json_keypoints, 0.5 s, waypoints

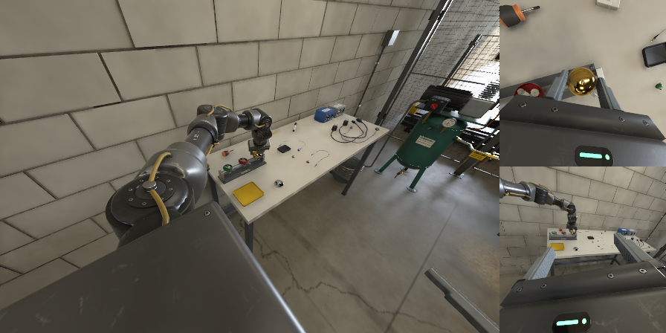R 414 -43 407, 31 95 -7, 88 -26 40, 110. L 588 681 88, 24 44 -86, 89 -46 1, 54. Camera 99 69 660, 44 61 -66, 81 -58 0
{"right": {"points": [376.2, -156.5, 414.9, 356.6, -25.9, 380.5, 470.8, -59.7, 432.5]}, "left": {"points": [559.8, 627.4, 191.8, 620.9, 663.5, 88.2, 555.3, 697.6, 87.8]}}

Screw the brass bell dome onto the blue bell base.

{"right": {"points": [376.7, -156.9, 414.5, 357.1, -26.3, 380.2, 471.4, -60.2, 432.1]}, "left": {"points": [536.6, 648.0, 191.4, 605.2, 652.4, 87.7, 570.3, 708.2, 87.8]}}
